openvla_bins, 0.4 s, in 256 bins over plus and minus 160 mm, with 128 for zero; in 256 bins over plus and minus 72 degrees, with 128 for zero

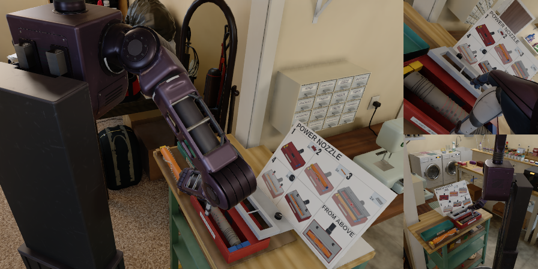R 62 234 1010, 6 80 60, 90 -31 31, 81, tips 13 -10 103, 20 89 104, 6 90 105, -8 34 55, -18 33 49. Base. Camera 854, 4 -83 -56

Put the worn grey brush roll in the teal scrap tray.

128 135 133 128 128 128 162 128 141 128 128 114 128 128 114 128 128 128 128 128 128 128 128 128 128
